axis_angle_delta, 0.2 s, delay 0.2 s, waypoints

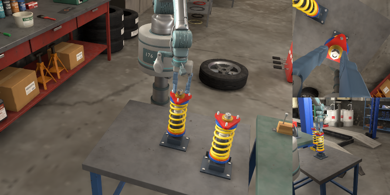R 559 332 320, -1 -1 -100, 31 -95 0, 38. Base. Camera 1631 729 972, -76 -39 -53, -48 88 3

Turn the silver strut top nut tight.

position: -0.4 0.7 -0.1; rotation: 0.00 -0.02 -1.00 8.9; gripper: 1.0
base: 0.0 -0.1 0.0
